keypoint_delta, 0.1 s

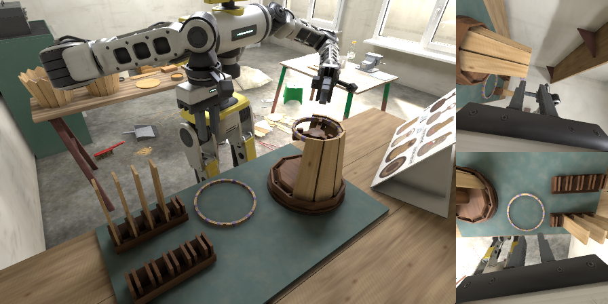R -47 319 511, 2 100 1, -72 2 -69, 24. L 278 335 731, -35 0 -94, 0 -100 0, 26. Base. Camera 568, -1 59 81, 100 1 0

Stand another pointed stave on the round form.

R452500478500500497496500501 L500500500 B500500500
